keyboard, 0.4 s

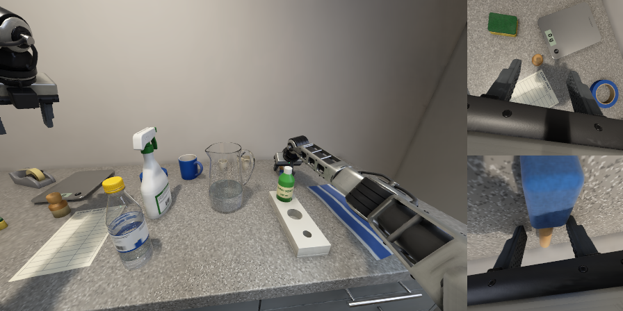R 235 355 677, -2 79 61, -100 1 -4, 54. L -494 76 369, -50 83 25, 44 0 90, 64. Base. Head -21 23. Camera 667, 0 39 92, 100 0 0

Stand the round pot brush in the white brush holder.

R> r1 x54
